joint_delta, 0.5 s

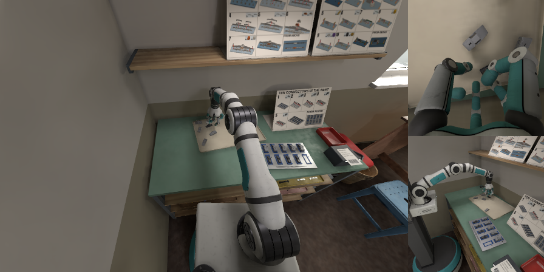R joints -10 63 51 -1 66 -19, 769 121 66, 0 -1 -100, 88 48 -1, 33, tips 0 -25 147, 25 -8 108, 14 20 147, -14 20 147, -25 -9 108. Torso joints 652. Base. Camera 21 189 794, 64 1 -77, 1 -100 0

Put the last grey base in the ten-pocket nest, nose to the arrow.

R477587350506563531501i500500500m500500499r500500500l500500501 B500500500
